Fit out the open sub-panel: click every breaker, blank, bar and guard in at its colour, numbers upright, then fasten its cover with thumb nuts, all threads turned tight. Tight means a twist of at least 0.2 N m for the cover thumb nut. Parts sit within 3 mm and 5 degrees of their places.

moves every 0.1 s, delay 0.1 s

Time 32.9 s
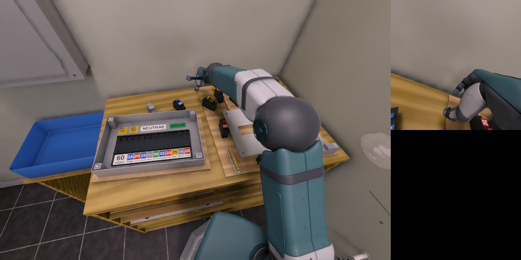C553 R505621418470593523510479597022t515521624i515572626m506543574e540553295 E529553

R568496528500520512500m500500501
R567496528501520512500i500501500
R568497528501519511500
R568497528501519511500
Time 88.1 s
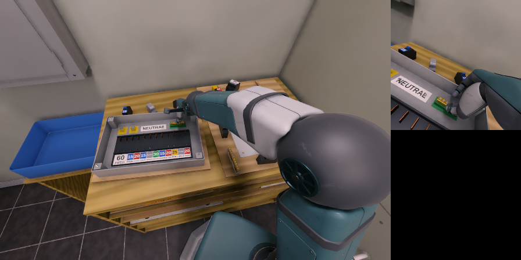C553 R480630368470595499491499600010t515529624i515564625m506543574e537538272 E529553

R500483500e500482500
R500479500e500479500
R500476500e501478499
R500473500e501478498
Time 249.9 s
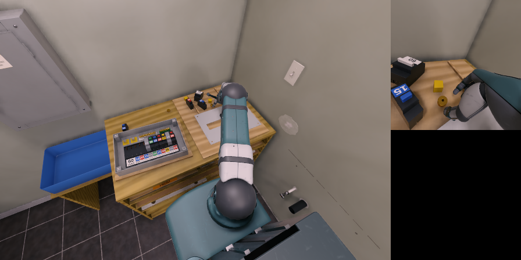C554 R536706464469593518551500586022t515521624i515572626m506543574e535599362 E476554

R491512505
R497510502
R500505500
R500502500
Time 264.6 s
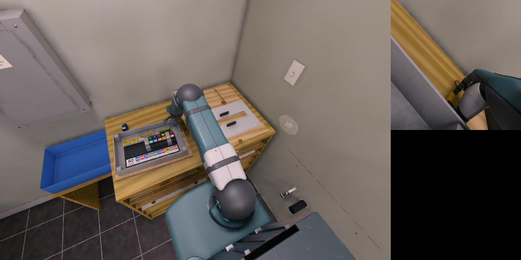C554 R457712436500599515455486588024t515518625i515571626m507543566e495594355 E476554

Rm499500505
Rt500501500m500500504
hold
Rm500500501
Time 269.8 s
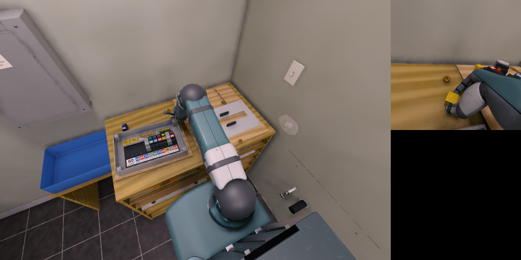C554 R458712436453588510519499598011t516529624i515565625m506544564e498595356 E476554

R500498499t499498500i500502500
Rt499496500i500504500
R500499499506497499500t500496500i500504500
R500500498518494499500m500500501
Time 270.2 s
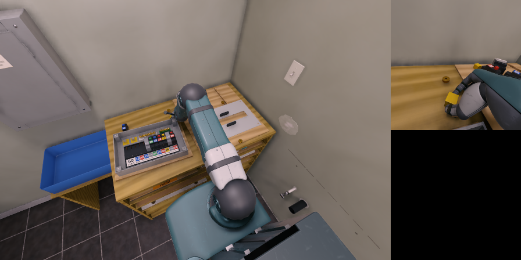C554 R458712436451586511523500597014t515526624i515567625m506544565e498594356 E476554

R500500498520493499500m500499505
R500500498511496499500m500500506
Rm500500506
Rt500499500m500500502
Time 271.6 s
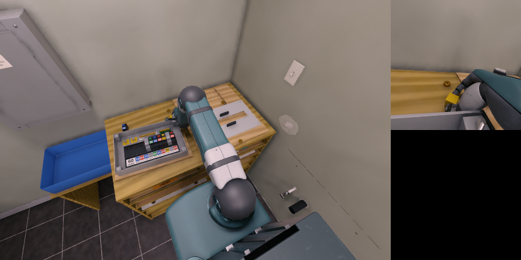C554 R458711436450583526516479597012t515527625i515566626m506544574e497597357 E476554

R500497500t500506498
R500490500t500509498i501492498m500500497
R500484500m500500497
R500482500m500500497
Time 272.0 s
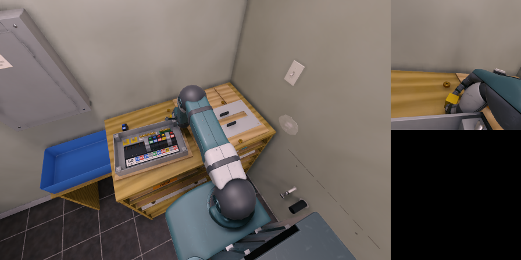C554 R458710435450583526516479597012t515528624i515565625m507544571e498596356 E476554

R500485500
Rt501508498m500500497
hold
Rm500500497
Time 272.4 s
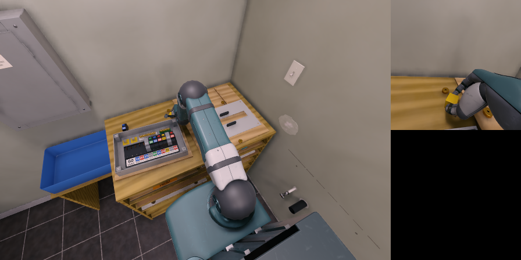C554 R458704436450583526516479596011t515528624i515565625m507544569e498591355 E476554

hold
R499496500t502512497i502489497m500501498
R499488499t502517495i503484495
R493477494500499500500m500501498
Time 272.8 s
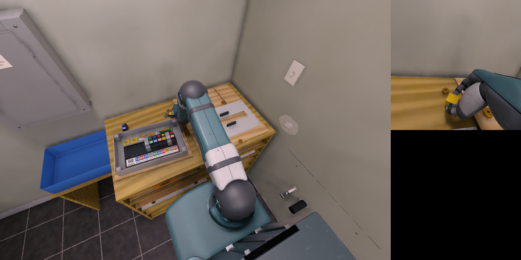C554 R458703435450583526516479597011t515528624i515565625m507544565e498590355 E476554

R483466487500497500500
R470466477500494500500
R458475468500492500500
R451485462500490501500
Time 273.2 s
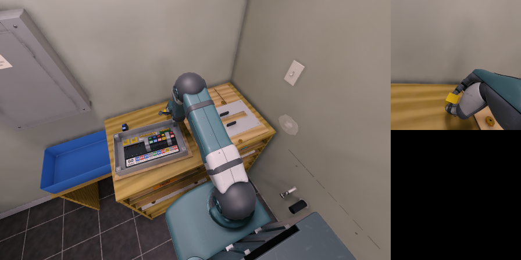C554 R449690428448582523510479597011t515529624i516565625m507545563e496580350 E476554

R448492460500489501500
R446496458500489500500
R446497458500488500500
R446497458500488501500
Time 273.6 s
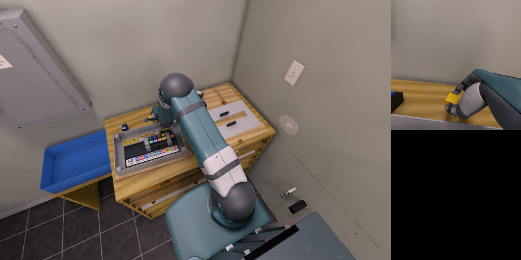C554 R428687411445582514494479598011t515529624i516565625m507545563e487575342 E476554

R446497458500489501500
R446498458499489501500
R446501458499489501500
R451511462500490501500
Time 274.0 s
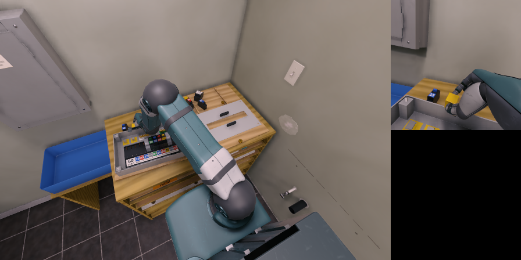C554 R406686394443582505479479595011t515529624i516565625m507545563e477574334 E476554

R459524469500491500500
R473530478500494500500
R487525489
R496516496
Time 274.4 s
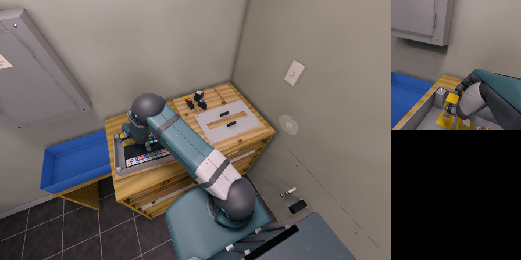C554 R392694383443582499469479593011t515529624i516565625m507545563e467583330 E476554

R500507499
hold
Rt503516495m500500499
hold
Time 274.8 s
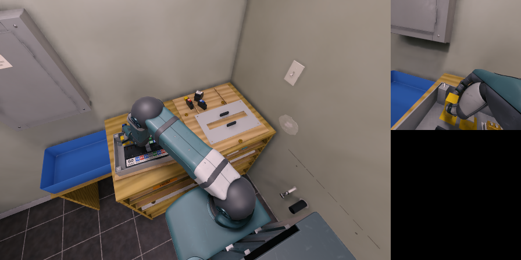C554 R391699382442581499468479592011t515529624i516565625m507545563e466586330 E476554

R501501500499501501500
R501504501498502502500
R501507501498502502500
R501508501
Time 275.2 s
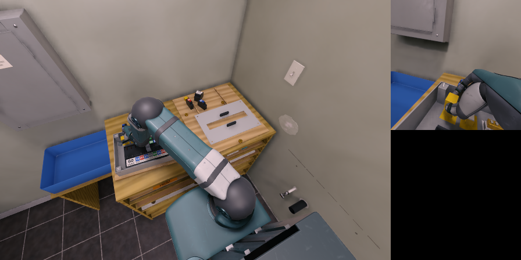C554 R391700382441580498470480593011t516529624i516565625m507545562e465587331 E476554

R501506500
hold
R501503500
hold
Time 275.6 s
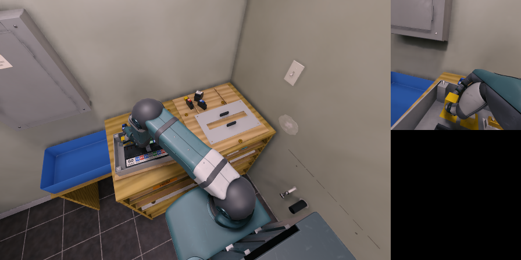C554 R391701382440580498471480594011t517529624i516565625m507545562e465589331 E476554

hold
R501506499t499515496
R500509499
R501512499
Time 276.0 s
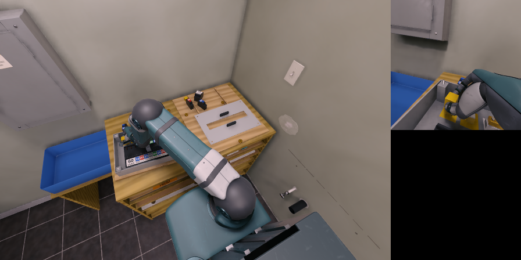C554 R391701382440580498471480594010t518530624i516566625m507545562e465589331 E476554

R501514500
R500513500t496512497i502481495
Rt496512497
hold
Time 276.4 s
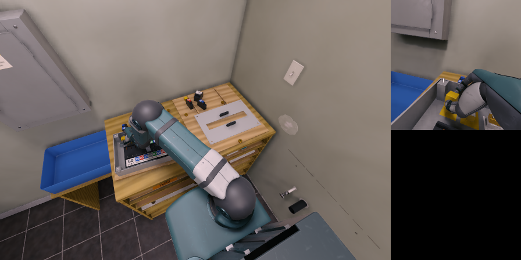C554 R390703382439580498471480594008t521534623i515569626m507545562e464591332 E476554

hold
Rt498505499i502489498
Rt500499500i500499500
Rt499497500i500502500
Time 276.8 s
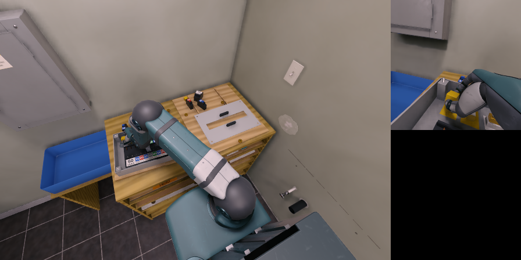C554 R390703382439580498471480594008t522535622i514570626m507545562e464591332 E476554

Rt498495500i500503499
Rt497493501i501504499m500499503
R501501501t495490501i501502499m500498507
Rt495492502i501500500m500499508
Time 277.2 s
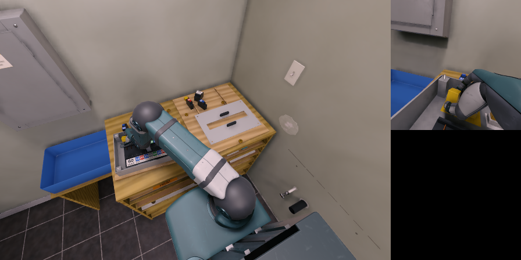C554 R391705382440580498471481594016t520529623i515574626m507544564e464592332 E476554

Ri500498500m500499507
Rm499500505
Rt499500500m499500504
hold
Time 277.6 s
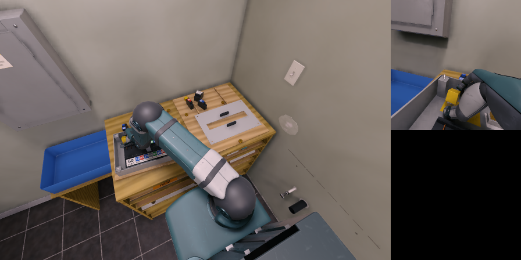C554 R391705382440580498471480594021t516522625i515573626m506543572e464592332 E476554

Rt499500500
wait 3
R500492500
R500485500500499499500
R499482501503497495500
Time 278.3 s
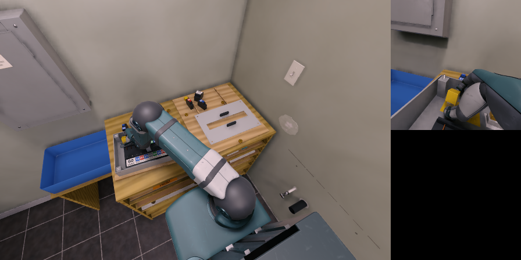C554 R391705382440580498471481594021t515522625i515573626m506543574e465591332 E476554

R498484501507493491500
R496489501511488486500
R495495501513485483500
R496498502511487485500
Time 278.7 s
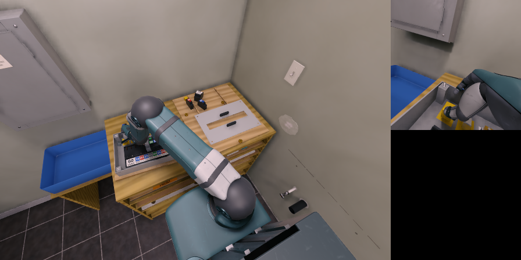C554 R391698382448585500462477590021t515522625i515573626m506543574e466585330 E476554

R497499502507491490500t500506500i500494500
R499499500503495495500
Ri500494500
R500500500500500500500t500505500i500494500
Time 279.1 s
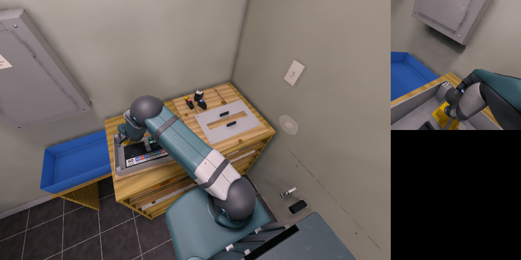C554 R390698383464593505444474578018t515524625i515570626m506543574e466584329 E476554

Rt500505500i500494500
Ri501494500
Rt500505500i501493500
Rt500505500i501494500
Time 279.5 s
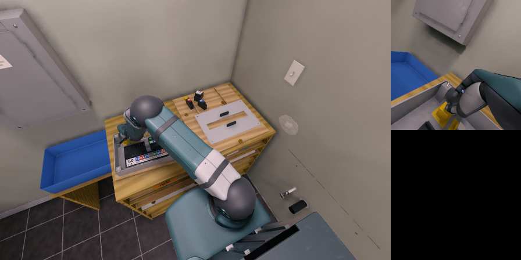C554 R390698383465593505443474578008t515530625i515563626m506543574e466584329 E476554

Rt499505500i500494500
Rt499505500i500494500
Rt500505500i501494500
Rt500505500i501495499
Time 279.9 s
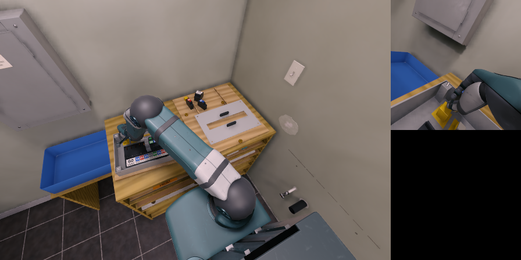C554 R390698383465593505443474578000t515536625i516556626m506543574e466584329 E476554

R500501500t500506500
R500504500t501510496i502489496m500500499
R500508500t503522490i504477490m500500497
R500513500t502515493i503482493
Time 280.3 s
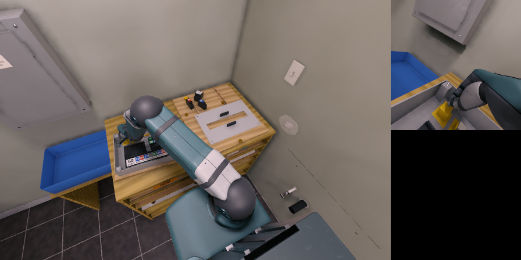C554 R390699383465593505443474578000t515541625i517552626m506543574e466585329 E476554

R500516500t501506497i501492497m501500497
R501517500t501501499i501497499m501500497
R501520500t501505497i502491496m500500497
R499516500t502517491i505476488m500500497
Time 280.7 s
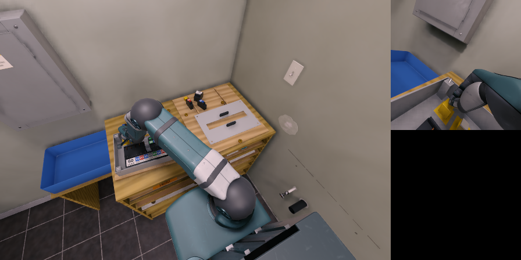C554 R389702384464593506443473578000t515544623i517553626m507543570e464588331 E476554

R498510500t504528484i508464478m500500497
R498504501t504527483i509464477m500500497
R499500501t504528484i509464478m500500497
R499499501m500500497
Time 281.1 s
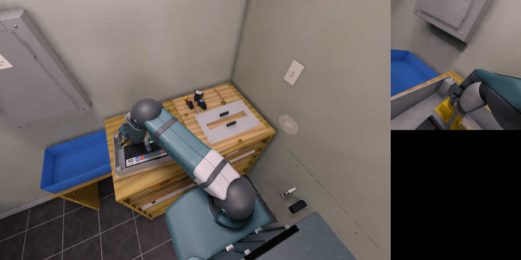C554 R390702383465593505443474578000t515545621i517552625m507543567e464588330 E476554

R500498500i508464478m500501498
R500498500t506529484m500501498
Rm500501499
Ri508465478m500501499
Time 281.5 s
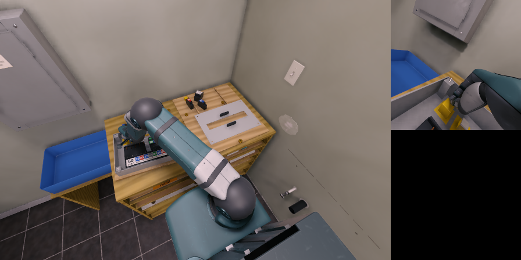C554 R390702383465593505443474578000t512545621i517550625m506544564e465587330 E476554

Rt507526486i507468481m500501498
R501499500t507519490i506475487m500501497
R501495500499502502500t505512494i504483492
R502492499496505505500t504507496i504487495
R504497498491511512500t503500498i503496498m500499502
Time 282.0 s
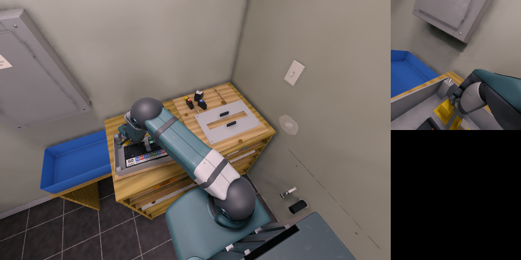C554 R390701383465593505443474578000t511545621i517550625m506546561e465586330 E476554

R505503498486516518500t501486501i500513502m500497507
R505506498487515518500t501474502i496526503m500499510
R504505499491510513500t501476502i497526502m500499507
R502503499495505507500t500485501i498516500m500500506
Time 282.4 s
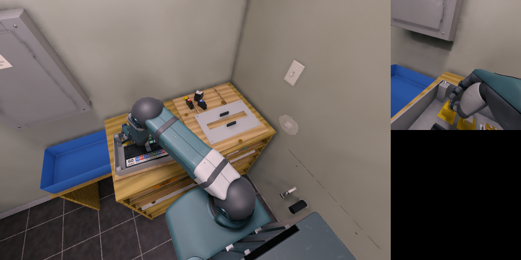C554 R391700382448585499463478590000t513538621i520554626m506543564e465587331 E476554

R501501500498502502500t500495501i497506499m500500505
Rt501499501i498500499
Rt501501501i498499499
Ri499499500
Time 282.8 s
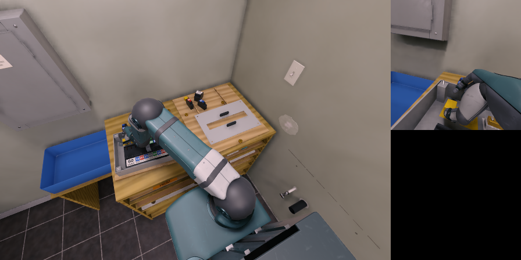C554 R391701382440580498471481594025t514519623i517575626m506543573e465588331 E476554

Ri499499500
R500501500t500501501
R500505500
R500509500
R500510500t501502500i500499499
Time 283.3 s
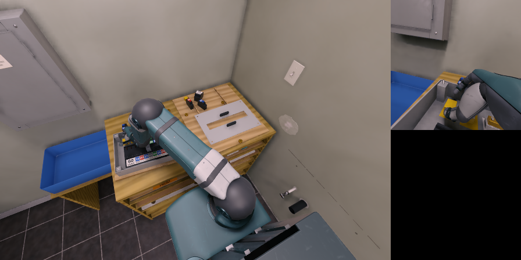C554 R391701382440580498471481594023t514520624i515573626m506544574e465589331 E476554

R500509500
R500506500
hold
hold
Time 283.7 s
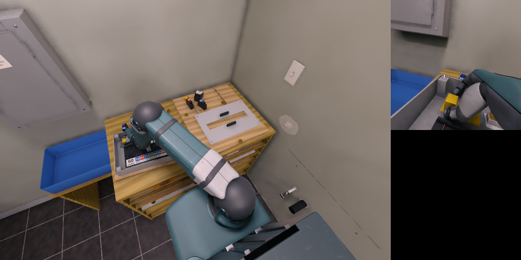C554 R391706382440580498471481594021t515522624i516572625m506544574e464592332 E476554

Rt500505500i500496500
hold
hold
Rt500504500i500496500
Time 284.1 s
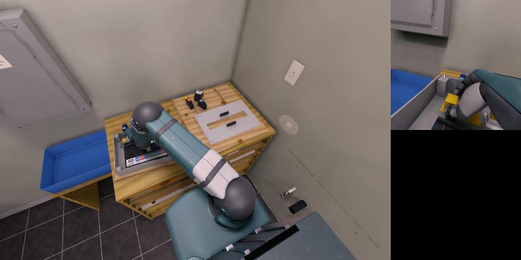C554 R391705382440580498471481594017t515525624i516570625m506544574e464592332 E476554

Rt500499500i500496500
R500500500i500496500
Ri500496500
Ri500496500
Rt500503499i500498499
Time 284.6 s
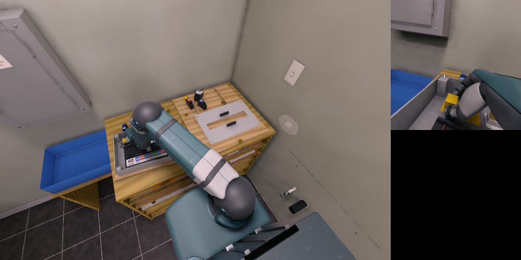C554 R391705382440580498471481594015t515524624i516565626m506544574e464592332 E476554

Rt500508498i500495498m500500499
Rt501512498i501491497m500500497
Rt501512498i502489497
Ri502489497m500500497
Rm500500497
Rm500500497
